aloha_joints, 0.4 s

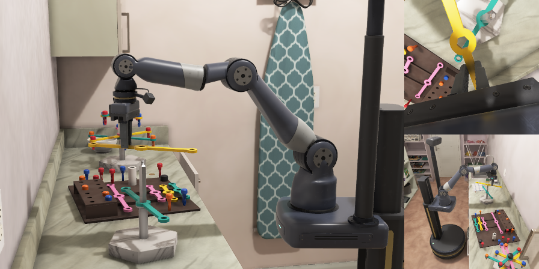R joints -14 50 30 0 100 27, 640 146 298, 0 1 -100, 23 97 1, 15. Torso joints 594. Base. Camera 415 1727 633, 0 -98 -19, -100 0 0
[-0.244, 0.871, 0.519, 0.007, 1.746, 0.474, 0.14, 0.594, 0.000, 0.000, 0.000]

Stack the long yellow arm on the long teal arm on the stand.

[-0.347, 0.919, 0.428, 0.004, 1.791, 0.423, 0.00, 0.594, 0.000, 0.000, 0.000]
